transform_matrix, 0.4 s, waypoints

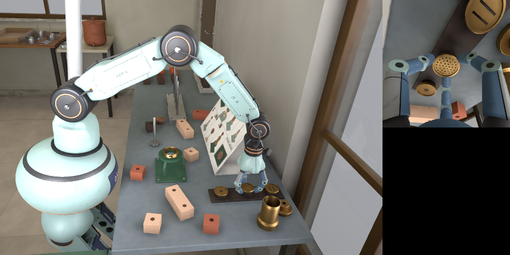R 552 -104 38, 0 0 -100, 5 -100 0, 46, tips 0 -31 146, 27 15 146, -26 15 146. Base. Camera 236 -897 728, 11 87 -48, 99 -11 4
matrix: 0.999 0.051 0.002 0.552 0.051 -0.999 -0.003 -0.104 0.002 0.004 -1.000 0.038; gripper: 0.046; thumb: 0.000 -0.031 0.146; index: 0.027 0.015 0.146; middle: -0.026 0.015 0.146
base: 0.000 0.000 0.000

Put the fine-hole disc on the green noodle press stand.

matrix: 0.880 0.474 0.001 0.549 0.474 -0.880 -0.006 -0.104 -0.002 0.006 -1.000 0.164; gripper: 0.031; thumb: 0.000 -0.023 0.143; index: 0.015 0.009 0.142; middle: -0.015 0.009 0.142
